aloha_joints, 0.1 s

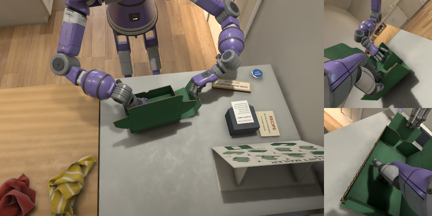R joints 72 32 -64 95 66 -77 -36, 453 -78 14, 0 -31 -95, 2 95 -31, 0, tips 65 96 79, 23 81 105, 5 84 111, -13 79 106. L joints 37 56 -19 103 105 -63 -81, 444 211 88, 27 -27 -92, -3 96 -29, 0, tips 16 -35 123, 22 -48 125, 4 -48 125, -12 -47 122. Torso joints 445. Base. Camera 963 -50 1030, -45 9 -89, 21 98 -1
[0.639, 0.976, -0.323, 1.793, 1.829, -1.091, -1.419, 0.00, 0.016, -0.035, 0.123, 0.022, -0.048, 0.125, 0.004, -0.048, 0.125, -0.012, -0.047, 0.122, 1.263, 0.556, -1.120, 1.653, 1.152, -1.352, -0.628, 0.00, 0.065, 0.096, 0.079, 0.023, 0.081, 0.105, 0.005, 0.084, 0.111, -0.013, 0.079, 0.106, 0.445, 0.000, 0.000, 0.000]

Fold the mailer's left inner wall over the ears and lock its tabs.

[0.783, 0.991, -0.443, 1.943, 1.596, -1.091, -1.100, 0.00, 0.017, -0.057, 0.114, 0.019, -0.034, 0.118, 0.005, -0.041, 0.121, -0.011, -0.043, 0.119, 1.266, 0.541, -1.136, 1.628, 1.136, -1.363, -0.622, 0.00, 0.064, 0.097, 0.079, 0.023, 0.081, 0.105, 0.003, 0.097, 0.115, -0.013, 0.079, 0.106, 0.445, 0.000, 0.000, 0.000]
